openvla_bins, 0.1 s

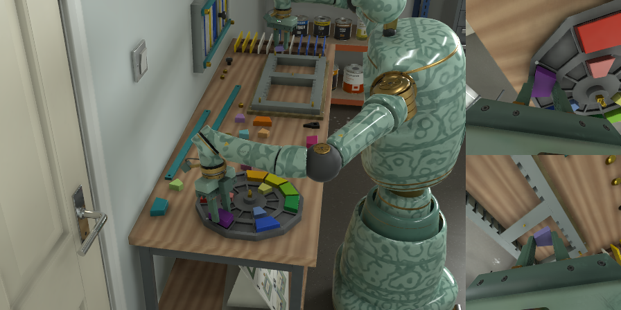R 193 -440 2261, 1 84 54, -84 -29 47, 32. L -31 157 1514, 14 90 42, 65 -40 65, 36. Base. Camera 973, -1 -85 -53

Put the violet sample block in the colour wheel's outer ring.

128 128 128 128 128 128 43 128 130 129 128 128 128 109 128 128 128
